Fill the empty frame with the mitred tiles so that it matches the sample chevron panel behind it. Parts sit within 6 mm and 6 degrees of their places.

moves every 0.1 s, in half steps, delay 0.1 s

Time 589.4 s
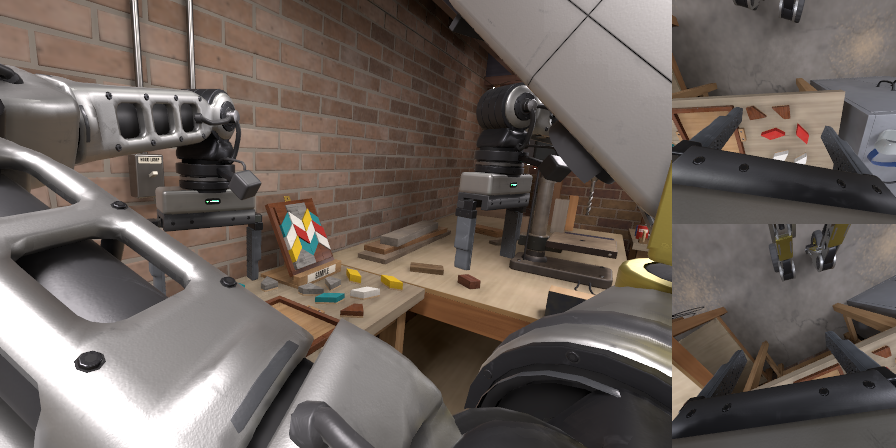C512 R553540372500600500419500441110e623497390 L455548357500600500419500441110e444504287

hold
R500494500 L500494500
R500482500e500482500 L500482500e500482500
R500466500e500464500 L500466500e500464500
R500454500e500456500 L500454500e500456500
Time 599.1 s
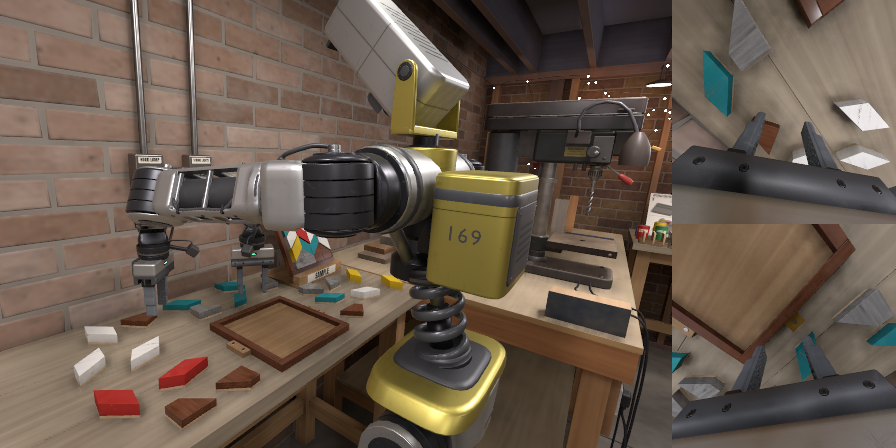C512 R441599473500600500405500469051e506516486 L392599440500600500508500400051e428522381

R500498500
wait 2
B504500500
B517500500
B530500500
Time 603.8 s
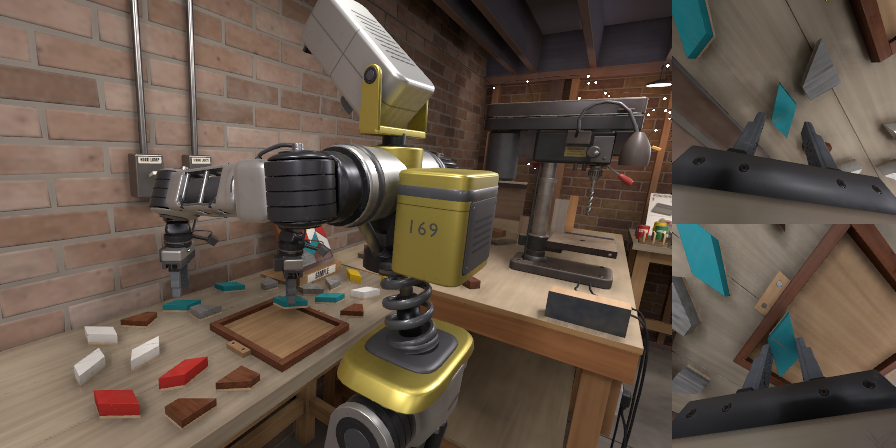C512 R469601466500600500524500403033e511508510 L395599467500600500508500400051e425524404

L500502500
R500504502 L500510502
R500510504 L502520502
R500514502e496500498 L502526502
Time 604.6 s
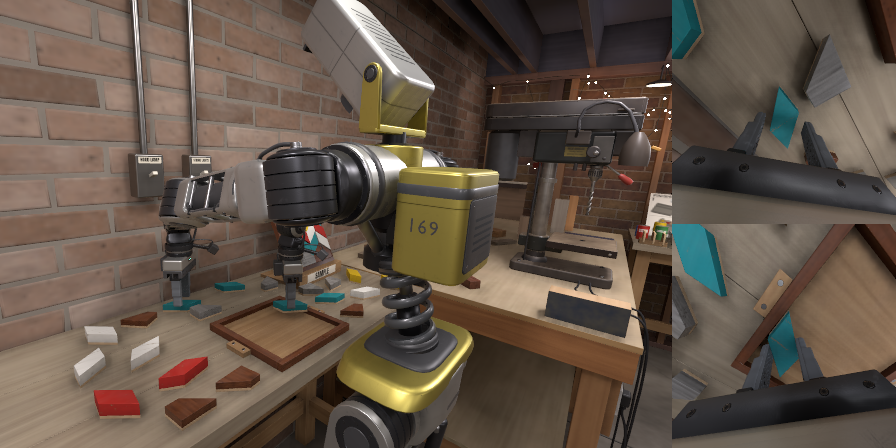C512 R468604467500600500524500403033e510509509 L395606467500600500508500400051e428528407

R500506502500500500510 L500506500500500500478
R500502502500500500504 L500502500
R500500500
hold
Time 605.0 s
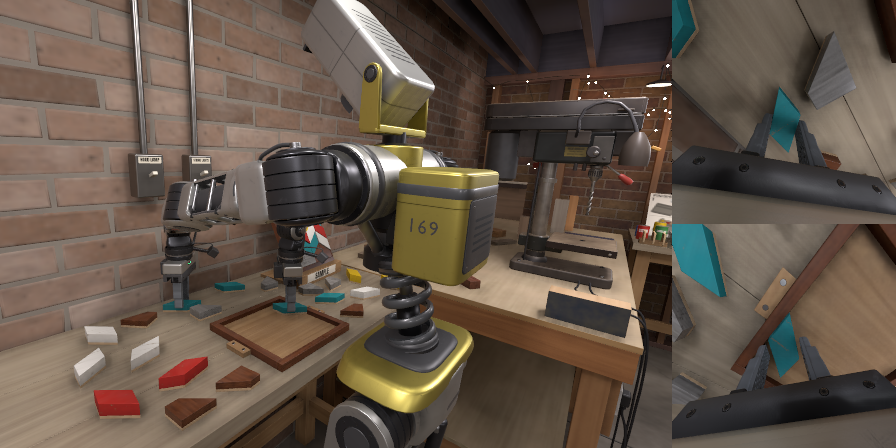C512 R468606467500600500523500403037e510511510 L395607467500600500508500400033e429530407

R500498500 L498498500
R500490500 L498486500500500500495
R500482500 L500470500
R502474502 L502454498500498500500
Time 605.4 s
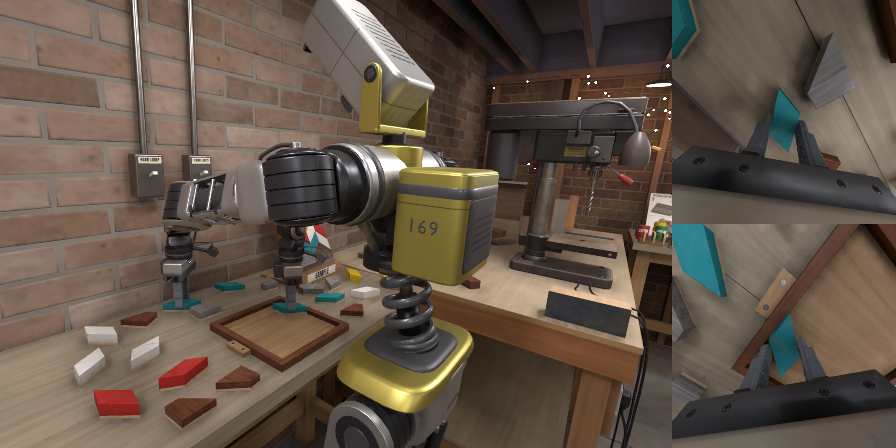C512 R468605467500600500523500403037e511510510 L395606467500600500508500400033e428529407

R506470506500502500514 L508448496500494500500
R521474517500504500500 L526458487500480500500
R537482531500508500500 L545472474498462498500
R554488546500510500500 L565482461498446498500
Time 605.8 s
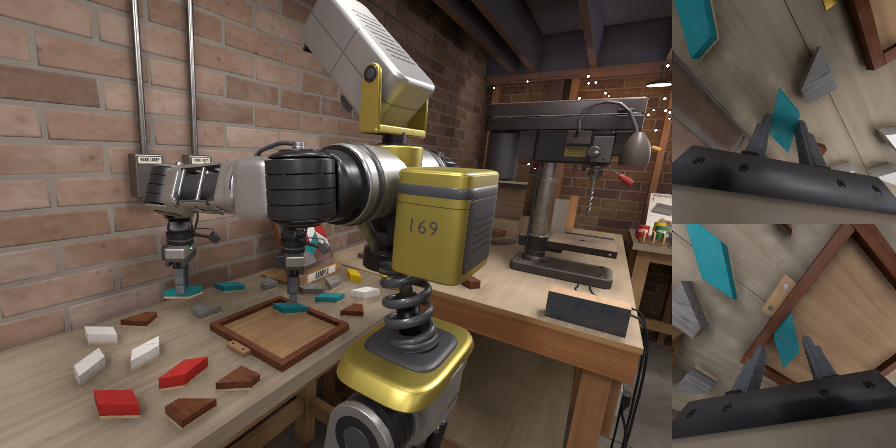C512 R470599469500600500522500402051e514506512 L397597466499600500515501401033e422521401

R566494553500514500500e581498535 L578488455500434500500
R570500557500514500500e596512536 L584492451500430500500e480460451
R568504557500514498500e601524530 L584496451500428498500e484462463
R558506552500512498500e591528520 L584500453500428498500
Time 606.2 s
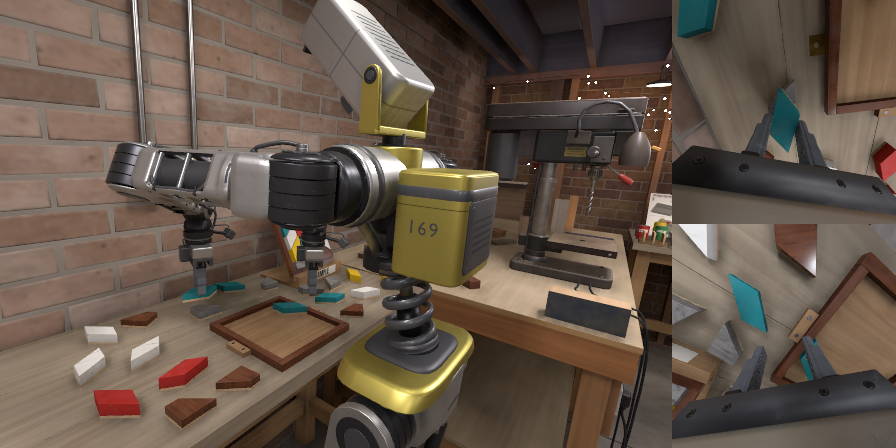C512 R486598482499600500511500401051e538507521 L415593455499600500563501423033e415510387

R548506540500510500500 L584502453500428498500
R533504527502508500500 L584504451500428498500
R519502515 L582510453498430498500
L570518459498438498500
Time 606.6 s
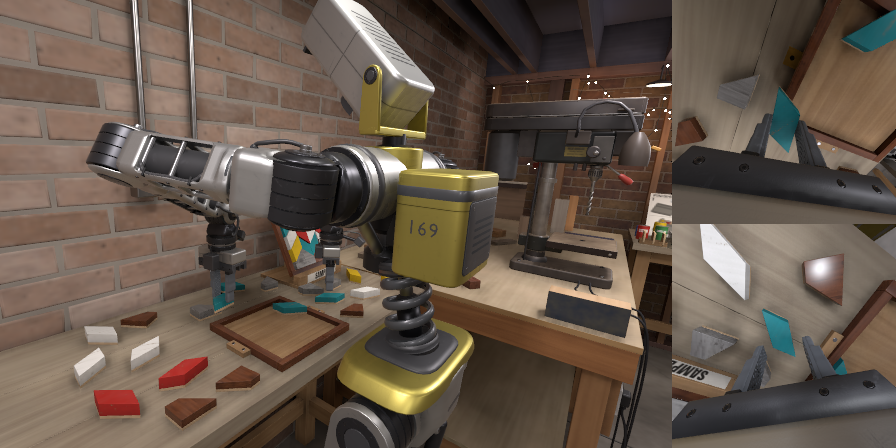C512 R495599489499600500505500400051e549510523 L432594446500600501592500461033e414506383

L557522468500450500500
R500500502 L539516476500466500500
L524508487500480500500
L510504494
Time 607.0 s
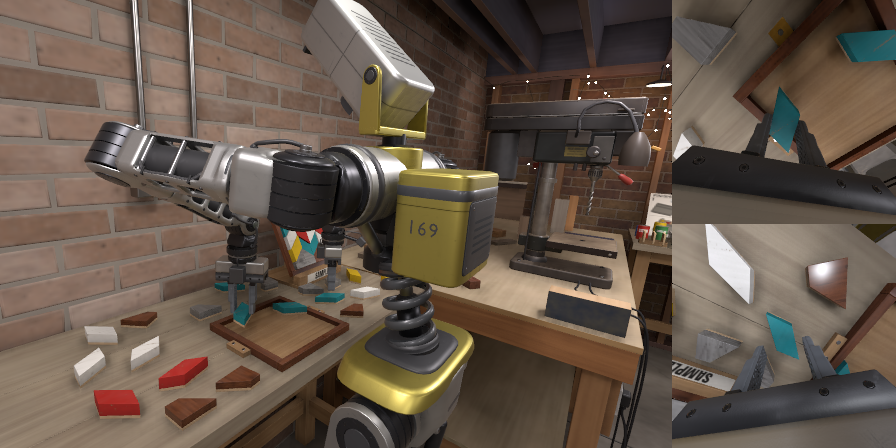C512 R496599490500600500504500400051e550510523 L445598438500600500600500499033e414507384

hold
L500500500
hold
R500502500 L500502500
R498510500 L500516498500498500500
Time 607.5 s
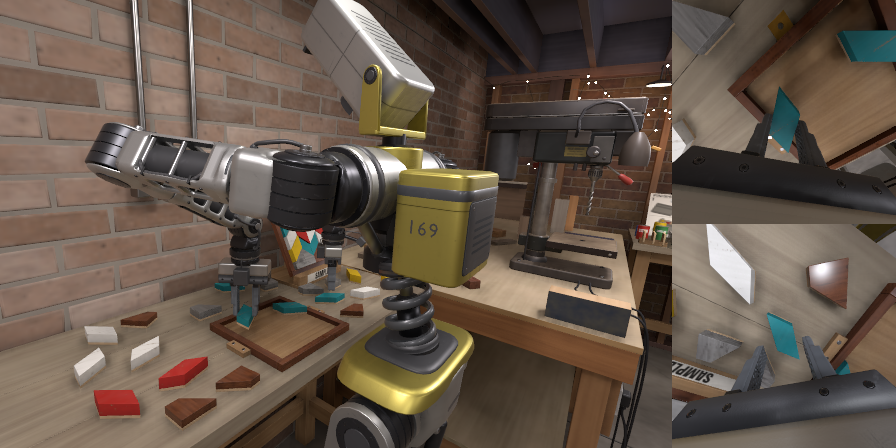C512 R496599490500600500504500400051e550510523 L446598437500600500600500501033e414507384

R498520498 L500530498
R498526498 L500528498
R500528500498500500500 L500518498
R500526500 L498516500
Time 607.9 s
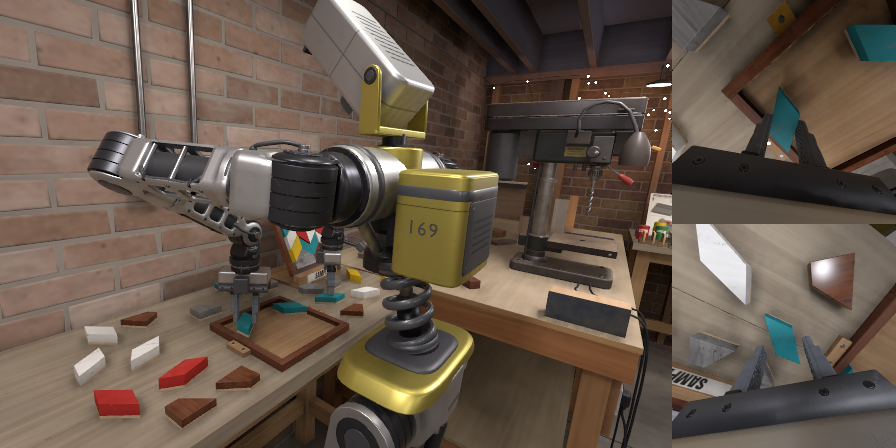C512 R495603490500600500504500400051e548511523 L446603437500600500600500502033e414510385

R500520500e498516502 L496516500e502506506
R500514500e504518500 L496510500e502498506
R500506500500500500478e506516500 L498504500500500500510e500502500
R500502500 L500502500500500500504e500502500
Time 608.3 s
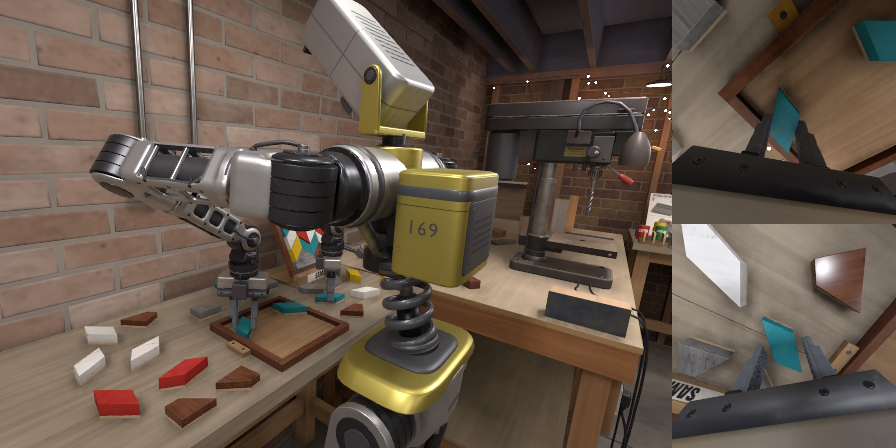C512 R495607490500600499504499400051e548515523 L445606437500600500600500502035e414511385

hold
hold
R500498500 L500498500
R500484500500500500495 L500490500
R500470500 L500482500
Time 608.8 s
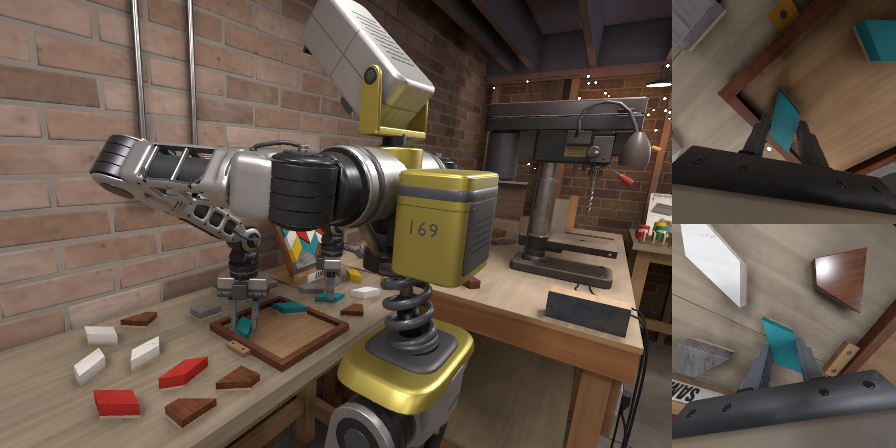C512 R495607490500600499504499400033e548516523 L445606437500600500600500502037e414511385

R500456498500502500500 L498474500500502500500
R498450492500508500500 L490470500500508500530
R491458478500524500500 L468472503500522500500
R484472461500540498500 L446480508500540500500
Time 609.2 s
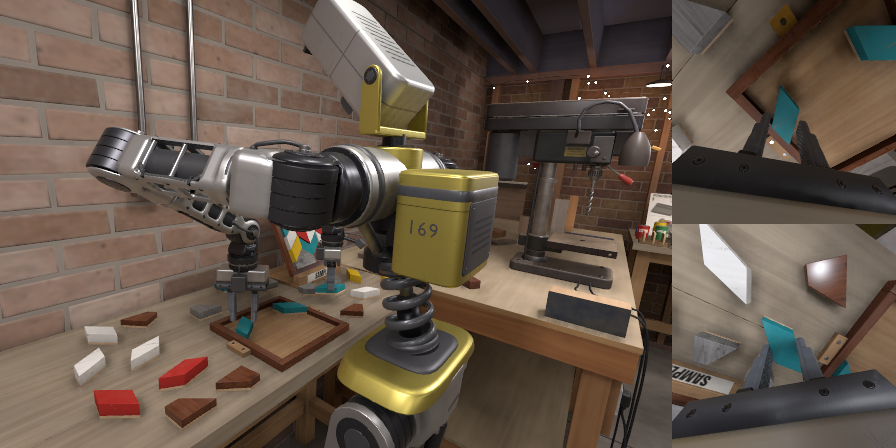C512 R495599489500600499502499400033e551512523 L444601437500600500600500499042e414508383

R476484441500556498500 L422486513500556500500
R473492429500568500500 L403490516500570500500
R471494425500574500500 L396492514500576500500
R471496423500576500500e419508481 L396496514500576500500
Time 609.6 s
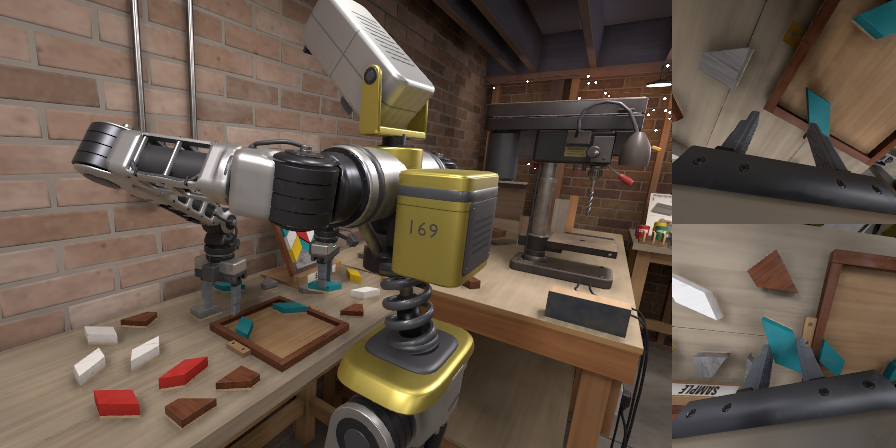C512 R490594477500600500462500407033e540513522 L428597440500600500592500460067e412507378

R471500423500576500500 L397500516500576500500
R471502425500576502500 L396504514500578500500
R471504425498576502500 L399506516500578500500
R471506427498574500500 L401508516500576502500
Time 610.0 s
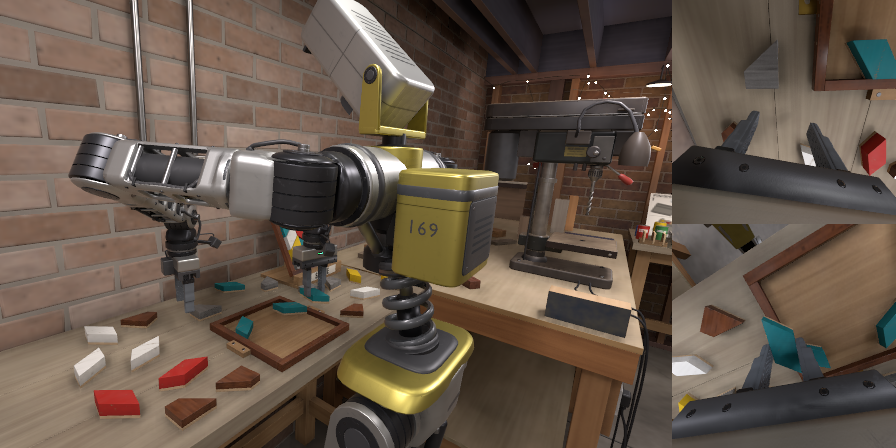C512 R484594461500600500418501443033e523516516 L405597443501600500555499416067e412512378

R475514437500566500500 L412508514502566502500
R480520449500552500500 L428508511502554502500
R487516465500536502500 L452506508500536502500
R493510480500522502500 L474504505500522502500
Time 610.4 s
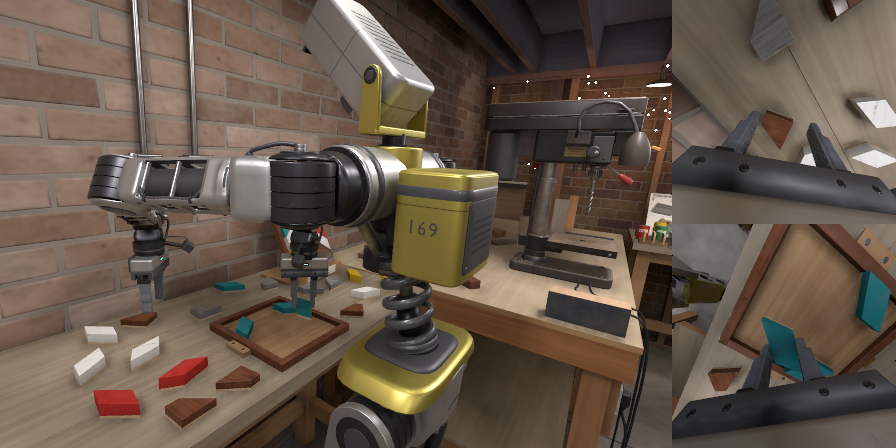C512 R478597446501600500401501488033e510523509 L386599445501600500508500400067e414519384

R498504492 L488500502
hold
hold
hold
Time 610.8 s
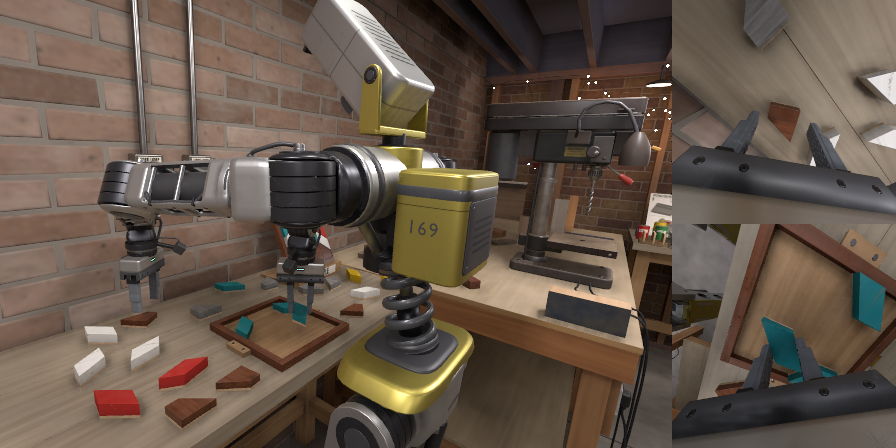C512 R477598444500600500400500498033e508525507 L382599446500600500499500400067e415520386

R502516500 L500510500500502500500
R502530498 L500522500
R502528498 L500530502
R500518500 L498530500
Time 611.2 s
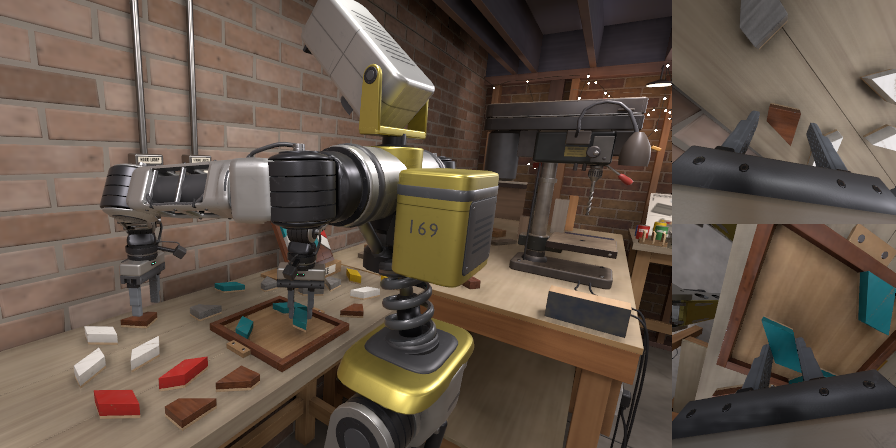C512 R478602444500600500400500498033e508527506 L382602446500600500498500400067e415522387

R500516500 L500528500
R500516500 L500522500
R500510500 L500514500
R500504500498500500510 L500506500500500500478
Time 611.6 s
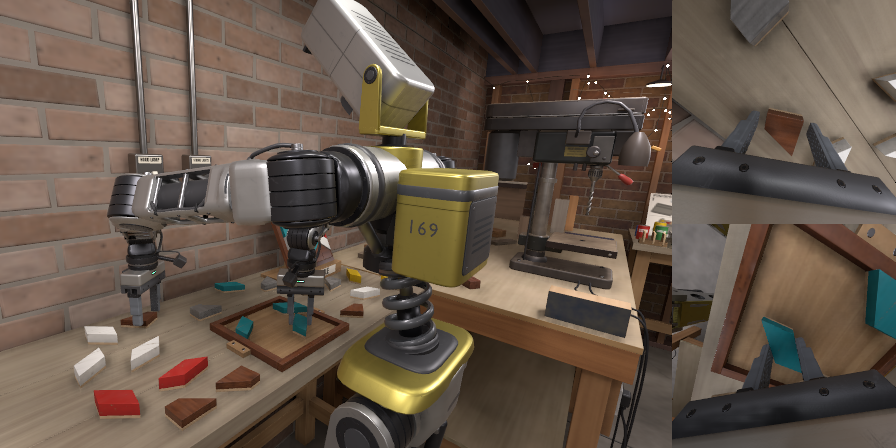C512 R478606444500600500400500498033e508529506 L382608446500600500498500400067e416526388

R500502500498500500504
hold
hold
R500498500 L500498500500500500495
R500490500 L500486500
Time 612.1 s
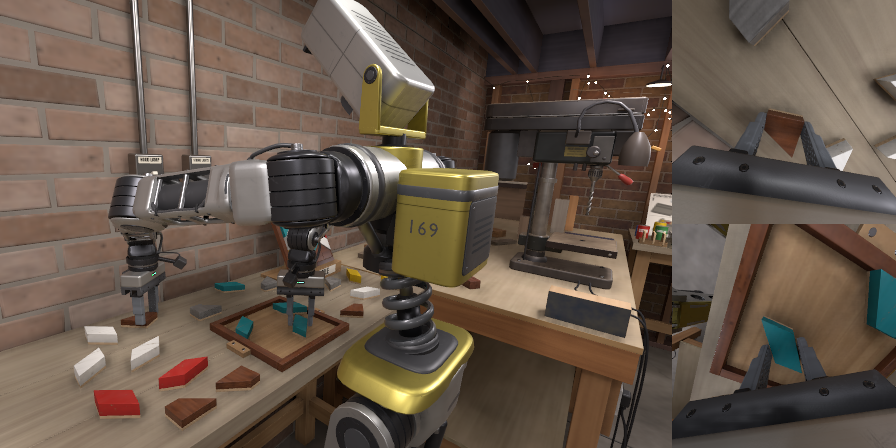C512 R478606444500600499400500498037e508530506 L382608446500600500498500400049e416526389

R500482500 L500470500
R502474502500502500500 L502454502500498500500
R508470510502504500514 L508450504500492500500
R523472529502514500500 L524458509500478500500e494460492
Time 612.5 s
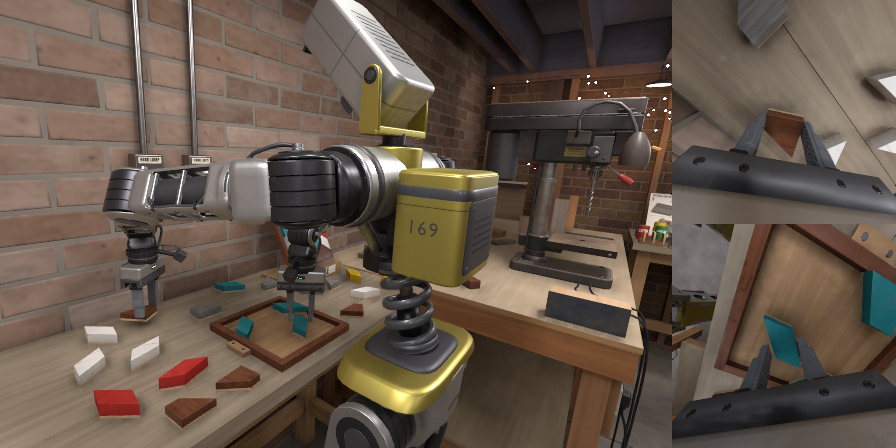C512 R478602444500600499400500499037e508528507 L382602446500600500498500400049e415522387

R538478551500526498500 L541472514498460500500e498466500
R555484574498538498500 L561482526498442500500
R568488589500546500500e616480555 L575488531500430500500
R574492593500548500500e630478545 L579492531500424500500
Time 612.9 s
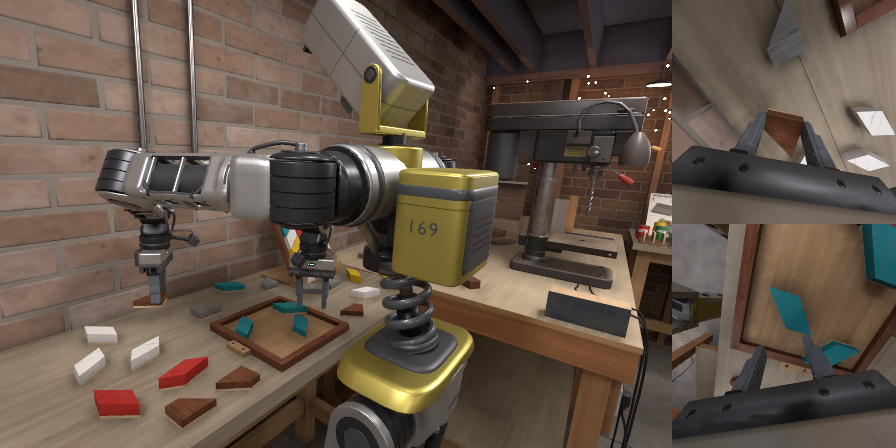C512 R486597454500600499401500517051e521524515 L391595450500600500527500404049e415515387

R574496593500548500500e643482532 L579492531500422498500
R574500595502548500500e649486516 L579494533500422498500
R574504595502548498500e646486500 L579496533500422500500
R574506595500548498500 L579498531500424500500
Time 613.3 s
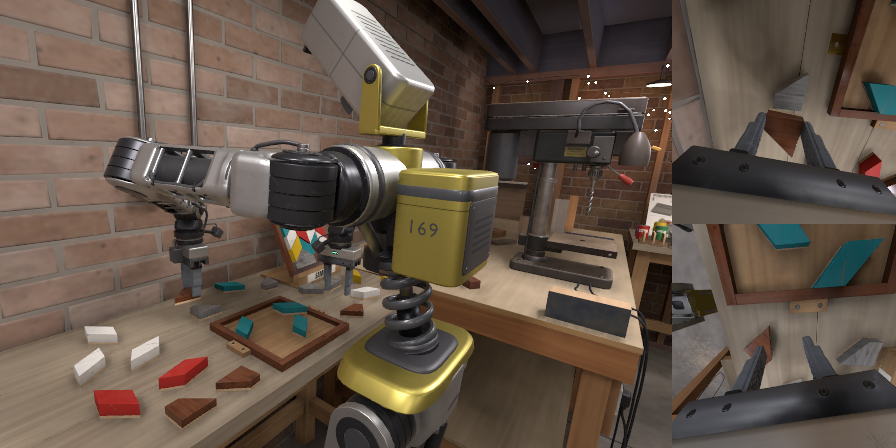C512 R502596475499600500414500552051e553520523 L409594457500600500576499435049e416511391

R572508593500548500500 L579498531500424500500
R563510580500542500500 L579502531500422500500
R553510564502534498500 L579504531500422500500
R534508545502522498500 L577504533500422500500
